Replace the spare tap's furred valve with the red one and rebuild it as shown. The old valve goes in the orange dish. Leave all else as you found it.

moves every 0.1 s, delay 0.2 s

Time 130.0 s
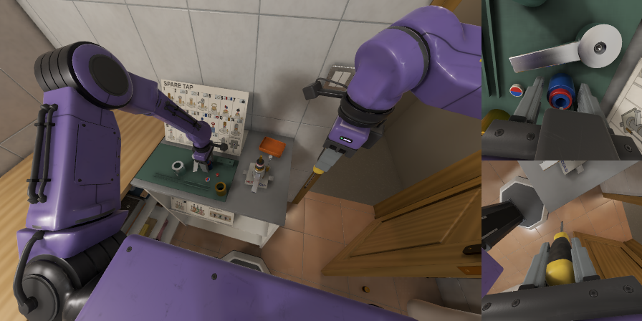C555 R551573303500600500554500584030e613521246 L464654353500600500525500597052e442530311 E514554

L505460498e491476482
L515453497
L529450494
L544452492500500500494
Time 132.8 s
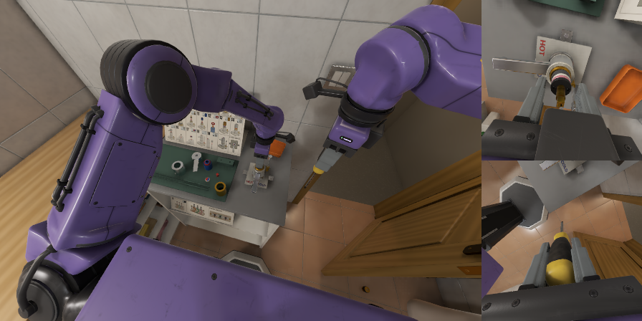C555 R551573302500600500554500584030e613521246 L523634344500600500525500597046e474526300 E514554

hold
hold
L500500500
L500499500
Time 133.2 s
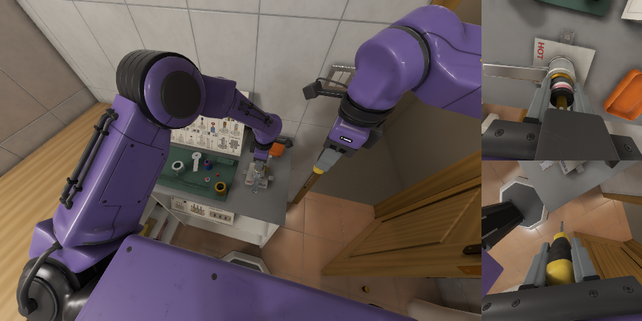C554 R551573303500600500554500584030e613521246 L523638344500600500525500597032e476528301 E514554

L499491500500500500493
L496482500500500500504
L485476499e483482495
L471479497e475478495
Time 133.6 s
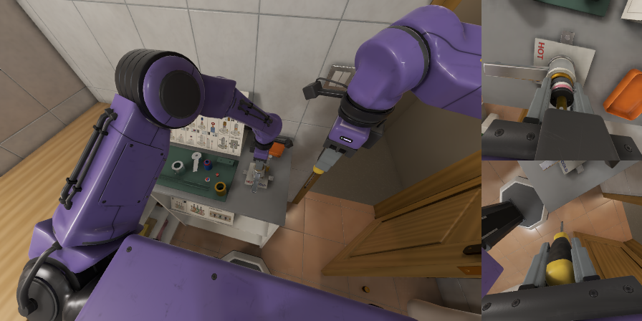C555 R551573302500600500554500584030e613521246 L522636344500600500525500597032e475527300 E514554

L452490496e467478497
L437504496500500500500e463482499
L431520495e465489504
L432533495e470499509
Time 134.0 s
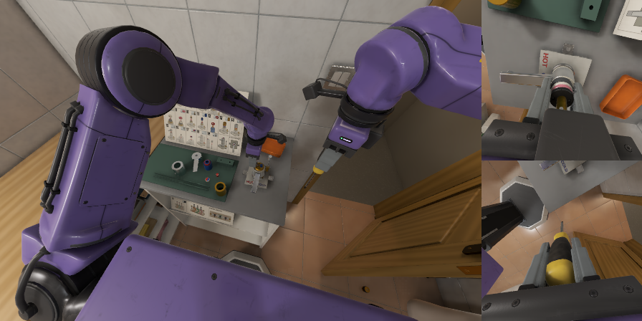C555 R551573303500600500554500584030e613521246 L513631343500600500525500597032e469522300 E514554

L443544495e482510515
L457552496e493520520
L474549497
L487543498
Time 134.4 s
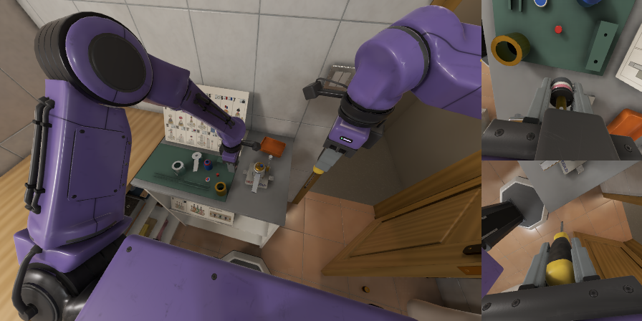C555 R551573303500600500554500584030e613521246 L493641342500600500525500597032e459520302 E514554

L495530499
L499520500
L500511500
hold
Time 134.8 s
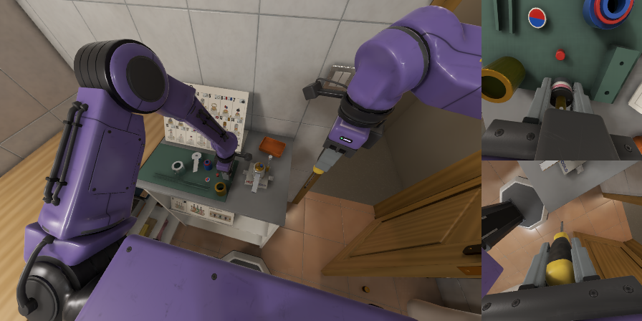C555 R551573302500600500554500584030e613521246 L488655341500600500525500597032e461528308 E514554

L500501500
hold
hold
L500500500500500500514
hold
